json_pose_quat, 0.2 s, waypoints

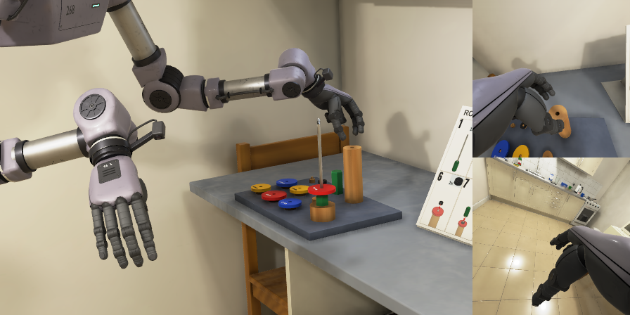R 307 -393 229, 24 -2 -97, 28 -96 9, 96, tips 15 -12 123, 26 105 124, 5 106 125, -16 106 122, -40 102 103. L 542 487 200, 32 -16 -93, -49 -87 -2, 53, tips 15 -13 124, 24 -80 125, 5 -81 125, -11 -40 66, -27 -37 59. Base. Camera 702 -1442 623, -22 95 -24, 97 21 -7
{"right": {"position": [0.307, -0.393, 0.229], "rotation": [0.028, 0.982, 0.145, 0.117], "gripper": 0.096, "thumb": [0.015, -0.012, 0.123], "index": [0.026, 0.105, 0.124], "middle": [0.005, 0.106, 0.125], "ring": [-0.016, 0.106, 0.122], "little": [-0.040, 0.102, 0.103]}, "left": {"position": [0.542, 0.487, 0.200], "rotation": [0.036, 0.952, -0.248, 0.177], "gripper": 0.053, "thumb": [0.015, -0.013, 0.124], "index": [0.024, -0.080, 0.125], "middle": [0.005, -0.081, 0.125], "ring": [-0.011, -0.040, 0.066], "little": [-0.027, -0.037, 0.059]}, "base": [0.000, 0.000, 0.000]}

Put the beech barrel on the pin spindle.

{"left": {"position": [0.544, 0.488, 0.199], "rotation": [0.033, 0.951, -0.251, 0.177], "thumb": [0.015, -0.012, 0.124], "index": [0.023, -0.081, 0.125], "ring": [-0.011, -0.040, 0.067], "little": [-0.027, -0.037, 0.060]}}
